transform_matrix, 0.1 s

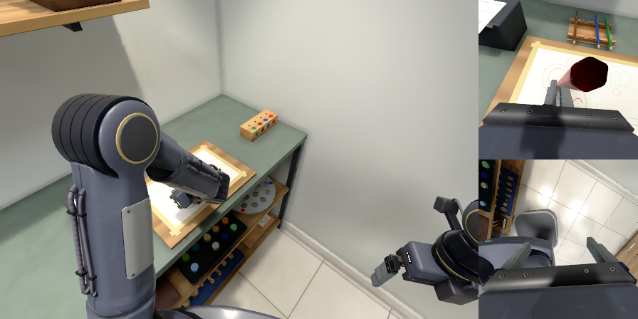R 241 -271 165, 0 0 -100, 0 -100 0, 110. L 442 303 41, 29 71 -64, 92 -38 0, 6. Base. Camera 51 16 627, 69 14 -71, 20 -98 0
right matrix: 1.000 0.000 -0.002 0.241 0.000 -1.000 0.000 -0.271 -0.002 0.000 -1.000 0.165; gripper: 0.110
left matrix: 0.247 0.924 0.293 0.442 0.593 -0.383 0.708 0.303 0.767 -0.001 -0.642 0.041; gripper: 0.006
base: 0.000 0.000 0.000

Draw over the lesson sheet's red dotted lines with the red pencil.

right matrix: 1.000 0.000 -0.001 0.241 0.000 -1.000 0.000 -0.271 -0.001 0.000 -1.000 0.165
left matrix: 0.247 0.923 0.294 0.442 0.592 -0.384 0.708 0.302 0.767 -0.001 -0.642 0.038; gripper: 0.000
base: 0.000 0.000 0.001
